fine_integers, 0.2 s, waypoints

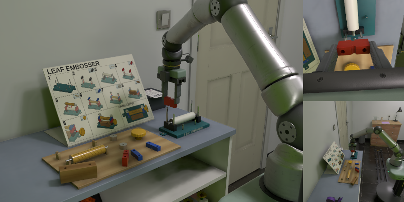R 635 -155 141, 0 0 -100, -100 1 0, 57. Base. Camera -312 778 576, 71 -63 -32, -66 -75 0
63519,-15458,14118,-22107,22278,34,5657,0,0,0

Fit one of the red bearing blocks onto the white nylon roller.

63520,-15459,13818,-22111,22274,42,4670,0,-29,0
